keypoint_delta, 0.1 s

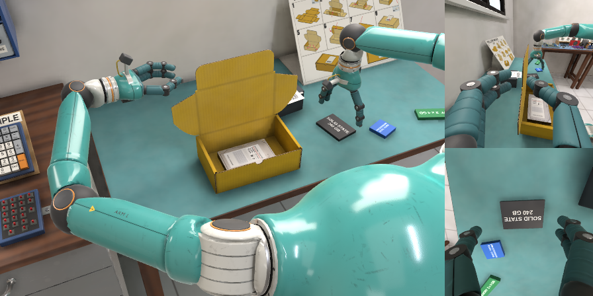R 313 873 1074, 0 100 -1, -57 1 82, 122, tips 0 -70 145, 12 69 147, -12 69 147. L -148 663 963, 86 14 48, 48 3 -87, 24, tips 0 21 145, 12 -20 146, -12 -20 146. Base. Camera 952, -3 69 73, 100 4 0

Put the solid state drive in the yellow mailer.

R497527503499500504503500497t500500500i500500500m500499500 L500500500502500496498500504t500500500i500499500m500500500 B500500500
